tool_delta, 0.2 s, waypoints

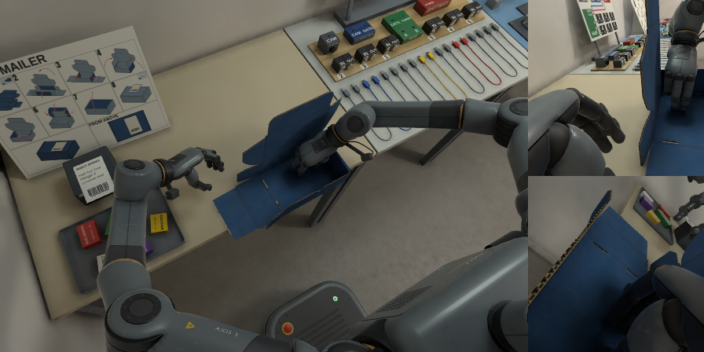R 193 921 462, -5 100 9, -92 -1 -40, 23, tips 17 27 124, 25 66 125, 6 66 124, -13 41 67. L -76 837 384, 53 85 -7, -40 18 -90, 40, tips 17 -18 123, 26 -74 124, 6 -75 125, -15 -75 121. Base. Camera 1791, 6 90 42, 100 -7 0

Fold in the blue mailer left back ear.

R501499505500500500499t500501500i500504501m500500500r500500500 L498504503490489512499t500500500i500500500r500500500
